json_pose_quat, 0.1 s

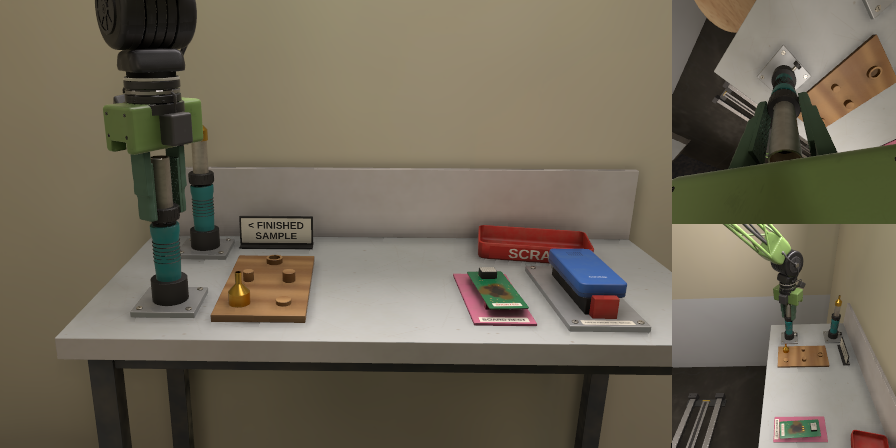R 913 88 121, 0 0 -100, 41 -91 0, 36. Camera 179 312 340, 80 -52 -30, -55 -84 0
{"arm": {"position": [0.913, 0.088, 0.121], "rotation": [0.002, 0.977, 0.212, 0.001], "gripper": 0.036}}

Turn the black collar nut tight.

{"arm": {"position": [0.914, 0.087, 0.121], "rotation": [0.002, 0.988, 0.156, 0.001], "gripper": 0.046}}
